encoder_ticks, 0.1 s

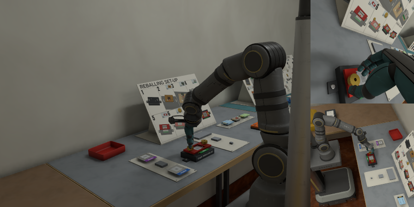R joints -10 3 -18 124 -45 33 76, 451 -111 65, -1 0 -100, 66 -75 0, 32, tips 12 16 105, 18 61 105, 3 61 105. Torso joints 390. Base. Camera -260 732 487, 71 -67 -23, -69 -72 -5
1930,2080,1844,3457,1533,2426,2910,32,12,16,105,18,61,105,3,61,105,390,0,0,2048

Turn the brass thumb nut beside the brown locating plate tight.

1976,2043,1811,3500,1768,2253,2430,33,13,16,105,18,61,105,3,61,105,390,0,0,2048
